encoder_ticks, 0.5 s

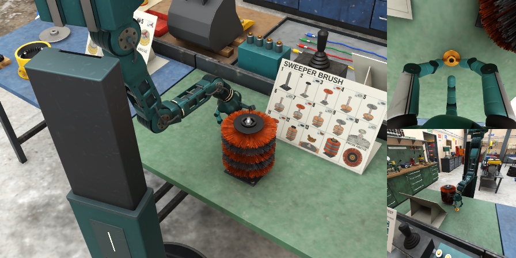R joints 24 7 85 -11 -54 -163, 445 -184 60, 0 0 -100, -79 62 0, 39, tips 0 -28 153, 24 14 152, -24 14 152. Torso joints 835. Base. Camera -794 -607 1217, 68 32 -66, 36 -93 -7
2324,2127,3019,1921,1438,196,39,0,-28,153,24,14,152,-24,14,152,835,0,0,2048

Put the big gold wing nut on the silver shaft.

2324,2143,2892,1900,1545,227,39,0,-28,153,24,14,153,-24,14,153,835,0,0,2048
